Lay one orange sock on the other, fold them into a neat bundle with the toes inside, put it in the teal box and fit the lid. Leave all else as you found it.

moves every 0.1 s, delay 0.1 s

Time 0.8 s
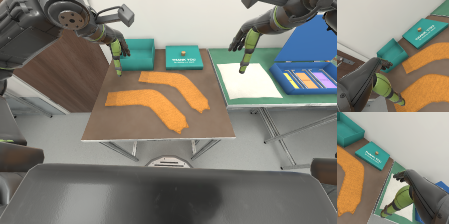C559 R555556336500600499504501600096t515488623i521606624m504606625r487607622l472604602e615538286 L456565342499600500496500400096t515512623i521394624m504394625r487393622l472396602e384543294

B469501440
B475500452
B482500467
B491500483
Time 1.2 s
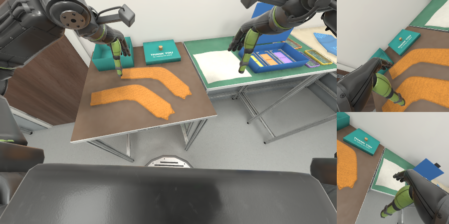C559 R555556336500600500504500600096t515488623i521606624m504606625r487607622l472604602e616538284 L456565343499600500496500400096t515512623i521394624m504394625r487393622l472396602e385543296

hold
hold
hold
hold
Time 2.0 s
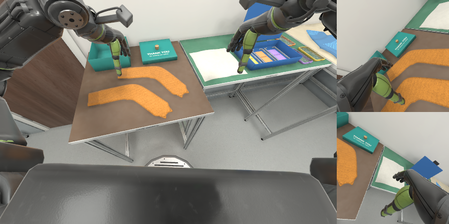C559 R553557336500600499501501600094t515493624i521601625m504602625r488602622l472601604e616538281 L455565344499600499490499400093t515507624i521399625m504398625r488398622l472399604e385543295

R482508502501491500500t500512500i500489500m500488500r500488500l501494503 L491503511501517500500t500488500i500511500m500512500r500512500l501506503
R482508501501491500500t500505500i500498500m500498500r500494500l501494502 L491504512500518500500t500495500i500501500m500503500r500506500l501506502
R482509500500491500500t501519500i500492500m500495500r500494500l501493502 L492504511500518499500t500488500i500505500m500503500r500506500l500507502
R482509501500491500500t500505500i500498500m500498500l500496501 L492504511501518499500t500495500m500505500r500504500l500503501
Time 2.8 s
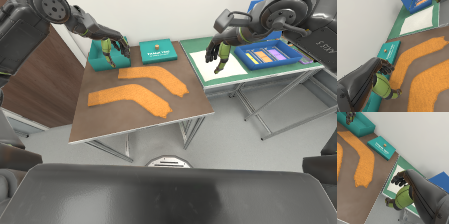C559 R538565338500600500475500597054t515515625i521583626m504585625r488586622l473585610e611542288 L448570354500600501441500419059t515490624i521416626m504415625r488415622l473417611e380549289

R482509502500490500500l500503499 L492503511500518500500t500503500
R481509501500490500500l500502499 L492504511500518500500l499496498
R481510501501490501500 L492504512501519500500
R480510501501490501500 L492504512501519500500
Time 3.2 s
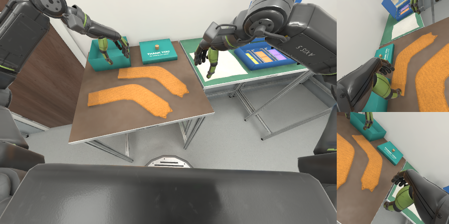C559 R530569339501600500461500592063t514508625i521586625m504586625r488586622l473586610e608544292 L445572360500600500421500438058t515489624i521416626m504416625r488415622l473417611e382551290

R480510501500490500500l500501499 L492505511500518500500
R480510501500491500500 L491506512500518500500e512499513
R482509502501492501500l500501500 L491507513500518500500
R482510502501492501500l499501500 L491508513501518501500
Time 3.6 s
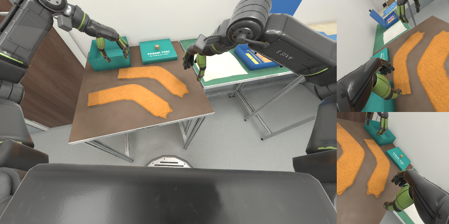C559 R520574341500600501447499585063t514508625i521586625m504586625r488586622l474583611e603547297 L440575366501600500406501465059t515490624i521416626m504416625r488415622l473417611e388552296

R481512501500492500500l499502499 L491510513501518501500
R481512501500493500500l499503499 L492511513500516500500
R484511501500494500500l500502499 L493510511500513500500
R491506500l500501499 L496506505
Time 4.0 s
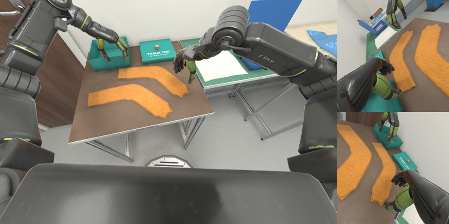C559 R513579341500600500439500579063t514508625i521586625m504586625r488586622l474583611e599550300 L437579371501600500401501486059t515490624i521416626m504416625r488415622l473417611e394553301

R498501499501499501500 L499501501501502500500
Rl499503499
hold
Rl499506499 L501499499500500501500
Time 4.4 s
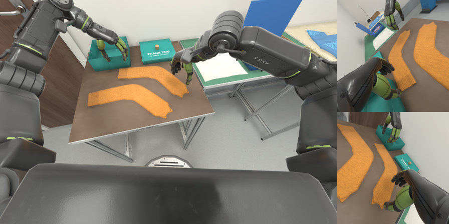C559 R511580341499600501437499578063t514508625i521586625m504586625r488586622l474581611e598551300 L436580372502600501401502490059t515490624i521416626m504416625r488415622l473417611e396553303

hold
hold
R501498499l499504499
Rl499504499
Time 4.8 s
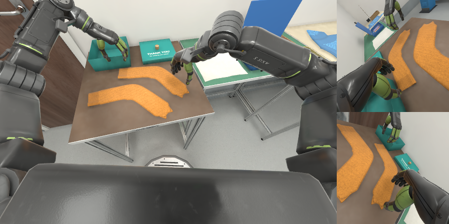C559 R511580342499600501437499578063t514508625i521586625m504586625r488586622l473586610e598551300 L436580372501600500401501490059t515490624i521416626m504416625r488415622l473417611e396553303

Rl499504499
hold
hold
R502510497500499500500 L501510497
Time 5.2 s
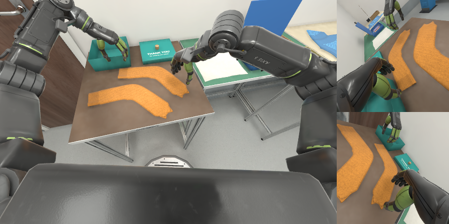C559 R511580342499600501437499578063t514508625i521586625m504586625r488586622l472590609e598551300 L436580372501600501401501490059t515490624i521416626m504416625r488415622l473417611e396553303

R503522495 L501521495
R503529494 L501529495500501500500
R503529495500499500500 L502529495
R502525496 L502525496
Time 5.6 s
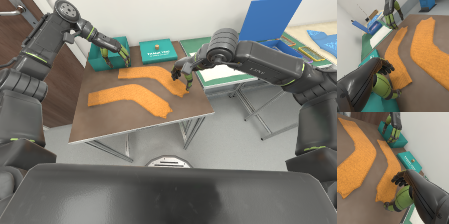C559 R512590340499600501436499577063t514508625i521586625m504586625r488586622l472590609e599555299 L436590371501600500400501491059t515490624i521416626m504416625r488415622l473417611e395557302

R501519498 L501518498
R501515498 L500514499e499502499
R501512499 L500511499e500503500
R501507499 L500506499e501503501
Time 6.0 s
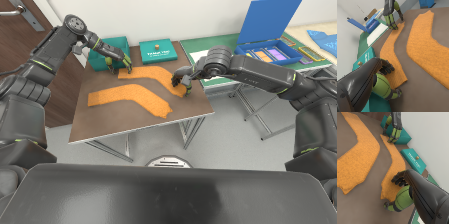C559 R513598339500600501436499577063t514508625i521586625m504586625r488586622l472590609e600560297 L437598371501600500400501491059t515490624i521416626m504416625r488415622l473417611e394561300

hold
Lm500499500
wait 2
R500501499
Rt501500499 L501503499
R500502499t501501499 Lm500499501
Rm500500501
Li500500499
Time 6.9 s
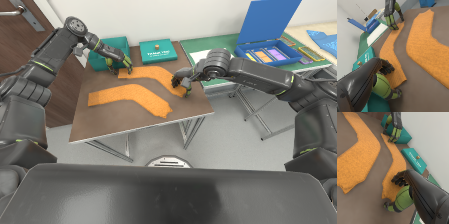C559 R513599340499600501436499577063t515508624i521586625m504586625r488586622l472590609e601561297 L437599371502600501400502491059t515490624i521416626m504417625r488415622l473417611e394562301

hold
Rt500500501
hold
Lm500498501
R501503499t500499500 Li500499501
hold
Lt499500500m500497501
R500502499i500499500r500496500l500495500 Lt500499500i500501500m500499500r500505500l500498498
R500502500t500505500i500497500m500499500r500493500l500492500 L501502499t500494500i500503500m500501500r500507500l500503498
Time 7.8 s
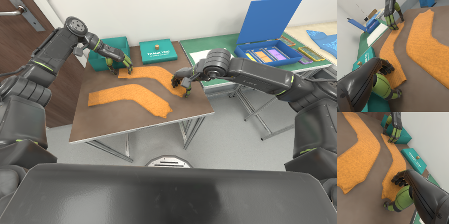C559 R513599340499600501436498577062t515508624i521586625m504585625r488586622l472590609e601561297 L437599371502600501400502491059t515490624i521416625m504417625r488415622l473417611e394562301

R499502501t500510500i500495500m500497500r500494500 L503502499t500489500i500505500m500503500
R499502501t500515499i500493500m500496500l500497500 L504502499t501485499i500507500m500504500
R498502502t500511499r500498500l500498500 L503503499t501490499i500506500m500504500r500503500l499502499
R498502502t501512499i500492500m500494500r500496500l500496500 L503503499t501489498i500509499m500506499r500505500l499505500
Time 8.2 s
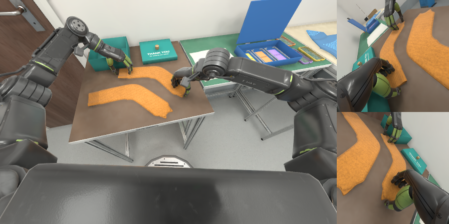C559 R512599340499600501436499577052t515515624i521581625m504583625r488580622l472582609e600561298 L438599371502600501400502491046t515482624i521420625m504420625r488422622l473420609e394562301

R499502501t501510498i500491499m500493499r500494500l500494500 L502502499t500491498i500509499m500506500r500506500l500506500
R499502501t500509498i500492499m500494499r500493500l500494500 L502502499t500492499i500509499m500506500r500505500l500505500
R499502501t500508499i500492499m500494500r500494500l500494500 L503503499t500494499i500507499m500505500r500505500l500505500
R498502501m500495500r500495500l500495500 L503503499t500495499i500506499m500505499r500505500l500504500
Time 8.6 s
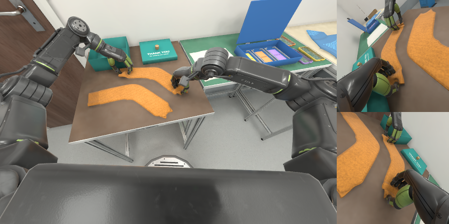C559 R511599341499600501436499577030t516529622i521572625m504575624r488574622l472576609e599561298 L439599371502600501400502491027t516470622i521429625m504427624r488428622l473426609e395562301

R498502501t500504500i500495500m500496501r500496500l500496500 L502502499t500496499i500505500m500504500r500505500l500504500
R499502501t500504499i500495500m500496500r500495500l500496500 L502502499t500496499i500504500m500503500r500504500l500503500
R499503501t500505499i500495500m500496500r500495500l500496500 L503503499t500497500i500504500m500503501r500503500l500503500
R498503501i500495499m500496500l500496500 L503503499t500497500i500504500r500503500l500503500
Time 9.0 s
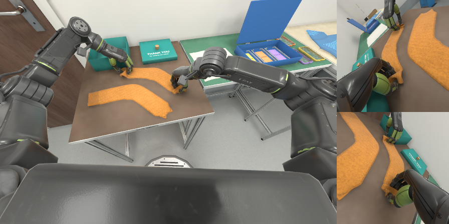C559 R510599342499600501436498577019t516534622i521566624m504569624r488568622l472570609e598561299 L440599371502600501400502491016t516464621i521435624m504433624r488434622l472431609e395562301

R499503501t500504499m500496500r500497500l500496500 L503503499t500497500i500503500m500502500r500503500l500503500
R499502501i500497499r500497500l500497500 L503503499t500496499i500503500m500502500r500503500l500503500
R499502501t500503499i500497500m500498500l500497500 L503503499i500503500m500502500r500503500l500503500
R499502501t500502500r500498500 L503503499t500497499i500503500m500502500l500503500
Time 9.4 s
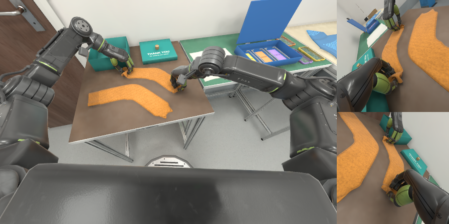C559 R509600343499600501436498577009t516539621i521561623m504564623r488563622l472565609e597561300 L441599371502600501400502491008t516461621i521439624m504437624r488438622l472435609e395562302

R498502502t500502500m500499501 L503503499r500502500
R498503502t500502500i500498500m500499501r500498500l500498500 L503503499t500497500i500501500m500501501r500502500l500502500
R498503502t500503500m500499501 L503503499
R499502501m500500501r500498500l501498500 L503503499i500501500l500502500
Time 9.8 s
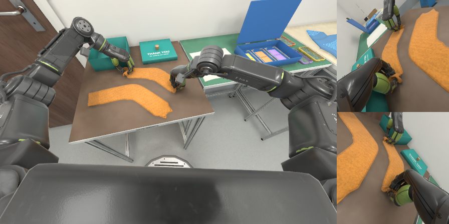C559 R509600344499600501436499577004t516540621i521558623m504561623r488561622l472563609e596561300 L442599371501600501400501491003t516459621i521443623m504440623r488440622l472438609e396562302

R499502501t500504499i500499501m500500501r500498500l501498500 L504503499t500496499m500501500r500502500
R499503502t500504499m500500501r500498500l500498500 L504503499i500502500l500502500
R499503502t500505499i500498500m500499501r500498500l500498500 L503503499t500495498
R499503501i500498500r500498500l500498500 L502503499r500501500
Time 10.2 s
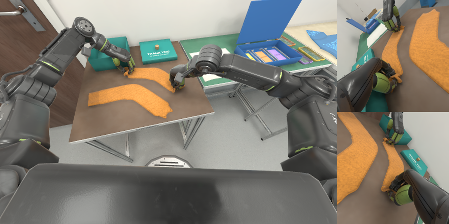C559 R508600345499600501436499577002t516540622i521556623m504559623r488558622l473560609e595561301 L444599371501600501400501491001t516459622i521444623m504442623r488443622l472440609e396562302

Rt500506498m500499501r500498500l500498500 Lm500500501
Rt500507498i500497500
R501503499m500499500r500498500l500499500 Ll500501500
Ri500497499m500499500l500499500 Lt501494498i500502500r500501500
Rt500508497i500496499m500498500l500498500 Lm500501500
Rr500499500
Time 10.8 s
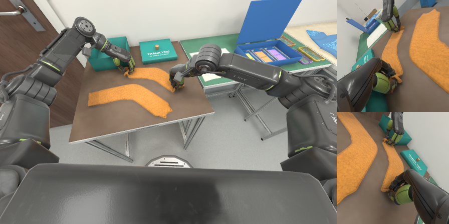C559 R508599346499600501436498577001t516540623i521556624m504557624r488554622l472556609e595561301 L444599372501600501400501491001t516460622i521444623m504443623r488444622l472442609e397562303

hold
R500502499t500509497 L501502499l501501500
R500495498r500499500 L500495498
R499486498 L499487497
R498476497500499500500i500495498m500498499l500499500 L498477496t501493498i500503499r500501500
R498471496t500509497 L498470494500499500500
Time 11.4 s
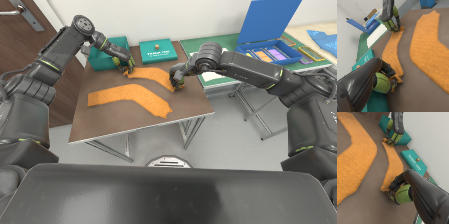C559 R507597345500600501436499577000t516541623i521556625m504557624r488553622l472556609e595560301 L444597371501600500400501491001t516459621i521443624m504443624r488444622l473443609e396561302

R498470495500499500500 L498469494
R498471496 L498471495
R498476498 L498476496m500502500
R499482498i499494498 L499481497500499500500
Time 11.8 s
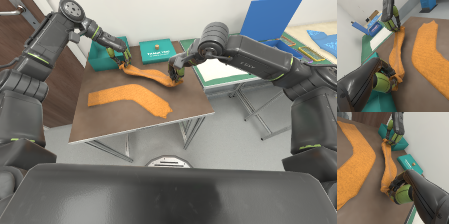C559 R506584344500600501435499576000t516541623i521557625m504557624r488553622l472555609e593552303 L443584369501600500401501490000t516458622i521443624m504443624r488445622l473443609e395556302

R500489498 L500489498l500501500
Li499505499r500501500
Rr500499500
Lt500493498
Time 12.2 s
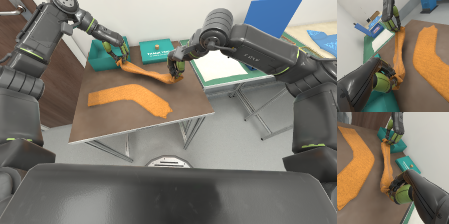C559 R506580344500600501435499576000t516541623i521557625m504557624r488553622l472555609e593551304 L442580368501600500401501489000t516458622i521443624m504443624r488445622l473444609e395555302

hold
R500499499 Ll500501500
L501498498i500506498m500502499r500501500
R500499499 Lt501492497
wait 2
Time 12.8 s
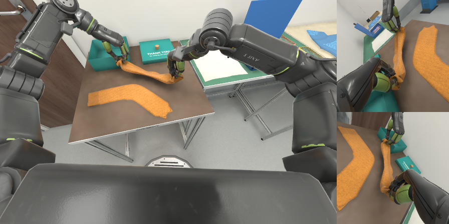C559 R506580344500600501435499576000t516541623i521557625m504557624r488552622l472555609e593551304 L442580368501600500401501489000t516458622i521443625m504444624r488447622l473445609e394555302

R495493499500498500500 L494492493500498500500
R490486500500496500500 L487486488500496500500
R484479500501494500500 L479479482500494500500
R481478498500493500500 L474477478500493500500e476491478
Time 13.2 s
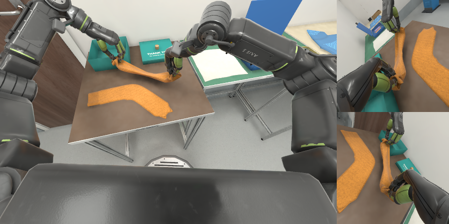C559 R502577344500600500432499573000t516541623i521557625m504557624r488552622l472555609e591549305 L438577365501600500401501485000t516458622i521443625m504444624r488447622l473445609e391554299

R479481492500493500500 L472480473500492500500
R479488485500494500500 L474489468500492500500
R481500476500495500500 L478501465500494500500
R484510468500496500500 L482510465500496500500
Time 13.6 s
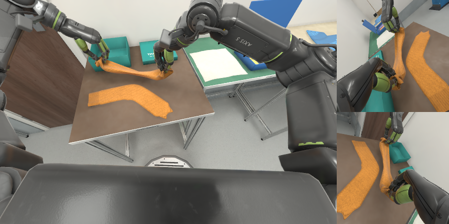C559 R493571340500600500425500566000t516541623i521557625m504557624r488552622l472555609e584545308 L427571353501600501404501474000t516458622i521443625m504444624r488447622l473445609e380552288

R488518467 L487516467499497500500
R491520470500498501500 L491519470
R493522473 L494522474
R495523476 L495523476
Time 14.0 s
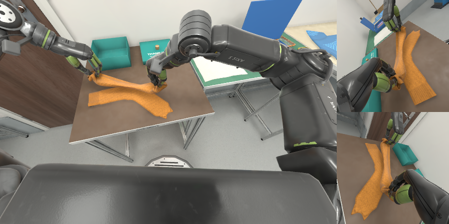C559 R488579327499600501423499563000t516541623i521557625m504557624r488552622l472555609e582548310 L421578340501600500405501470000t516458622i521443625m504444624r488447622l473445609e371554272

R497522481 L497522481500500500500
R498520486 L498519486
R499518490 L499517490
R500517492 L499517492
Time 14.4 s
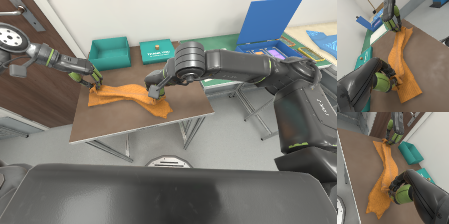C559 R486588320499600500423499563000t516541623i521557625m504557624r488552622l472555609e581554310 L420588333501600500405501470000t516458622i521443625m504444624r488447622l473445609e367554262

R500516493 L499516493
R500514494 L500514494
R500508497 L500508496
hold
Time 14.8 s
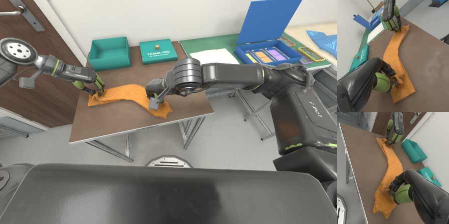C559 R486595317499600500423499563000t516541623i521557625m504556624r488552622l472555609e581558309 L419595330501600500405501470000t516458622i521443625m504444624r488447622l473445609e366553258

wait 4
R502499499
hold
hold
hold
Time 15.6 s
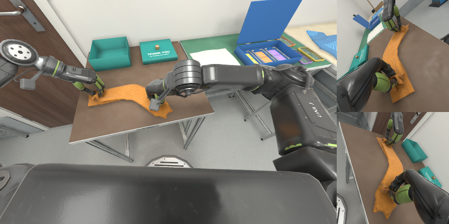C559 R486595318499600500423499563000t516541623i521557625m504556624r488552622l472555609e581558309 L419595330501600500405501470000t516458622i521443625m504444624r488447622l473445609e366553258

R503499498t500507498m500498500r500501500 L499499499t501494498i500505499m500502500r500499500
R505499496t500499500i500500499m500502501r500506500l500505500 L496499498t500502500i500500499m500498500r500495500l499495501
R506499495t499491501i500506501m500507501r500508500l500509500 L495498497t500510502i500494500m500493501r500491500l500490500
R506499495t499489502i500507501r500509500 L494498497t499512502i500493501m500493501r500491500l500493500
R506499495t499487501i500509501m500508500r500509500l500510500 L492499496t500513502i500491501m500492501r500490500l500491500
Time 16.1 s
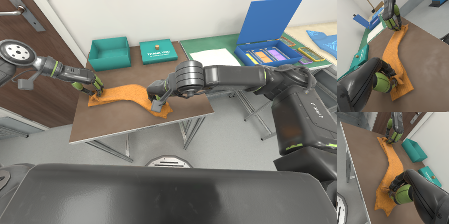C559 R488595316499600500423499563005t516539623i521558624m504559625r488557622l472559609e583558308 L418595330501600500405501470004t515461623i521442624m504441625r488442622l472440610e366553257

R507499494t500492500i500505500r500507500 L490499496m500495500l500493500
R508499493t500495500i500504500m500504500r500506500l500506500 L488499495t500505500i500496500m500496500r500495500l500494500
R509500493t500497500i500503500m500503500r500504500l500504500 L486500494t500503500i500497500m500497500r500497500l500496500
R509500493 L484500494
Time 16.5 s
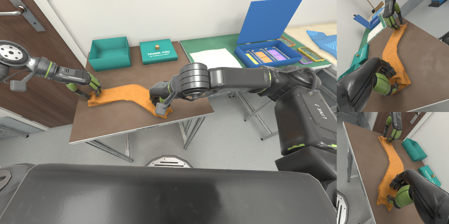C559 R490595314499600500423499563025t515527624i521567625m504567625r488567622l472569609e585558307 L413595329501600500405502470025t515473624i521433625m504433625r488432622l472431609e365551254

R508498493t500495500i500505500m500505500r500505500l500505500 L485497494t500505500i500495500m500495500r500495500l500495500
R505493495t500483500i500516500m500516500r500516500l500516500 L489488495t500515500i500485500m500485500r500487500l501488500
R503488497t500483500i500516500m500516500r500516500l501513500 L493479497m500486500r500487500
R501482500 L496469498t500510500r500490500
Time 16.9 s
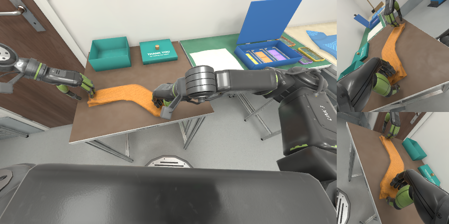C559 R493594312499600500423499563040t515520624i521574626m504575625r488575622l472578610e588558306 L407594326501600500405502470039t515480625i521426626m504426626r488426622l472423610e364549250

R499478501l501503500 L497463498l500495500
R498480502 L499467499
R498486501l500502500 L500477499
R500493500 L501488500
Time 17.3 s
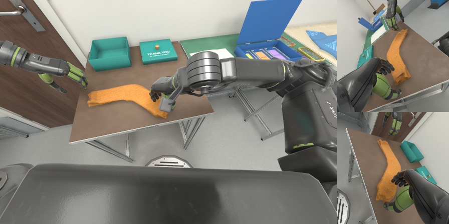C559 R493586312499600500423499563063t515508624i521585625m504586625r488586622l473587610e587553307 L405580326501600501405501470058t515490625i521417625m504416625r488416622l473414610e364548251

hold
R501499499 L501499499
hold
R500500500t500495500i500506500m500506500r500506500l500505498
R500508500501500501500
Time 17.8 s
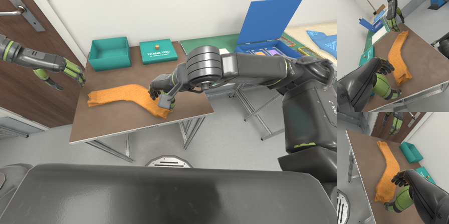C559 R492585312499600500423499563063t515507624i521585625m504586625r488586622l473588609e586552308 L405577326501600500405501470059t515490625i521416625m504416625r488416622l473413610e364548252

R500516499502500502500
R500520499l500501500
R500519499501500502500l500499501
R500518499l499500500
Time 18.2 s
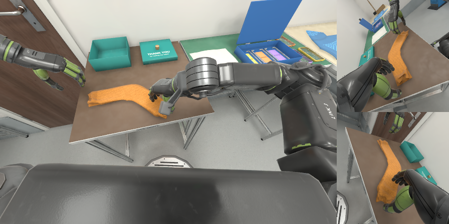C559 R492591313498600502423497563074t515503624i521591625m504591625r488592622l473593608e587556307 L405577326501600500405501470059t515490625i521416625m504416625r488416622l473413610e364548252

R500515499l500501500
R501512500501500500500l500501500
R501510500
R501506499
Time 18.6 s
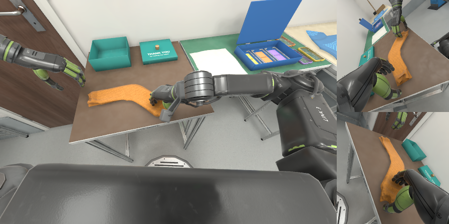C559 R491598313497600503423496563074t515502624i521591625m504591625r488592622l472594608e588561306 L405578326501600500405501470059t515490625i521416625m504416625r488416622l473413610e364548252

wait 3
R501501499
hold
R501502499
hold
hold
Rt501499501
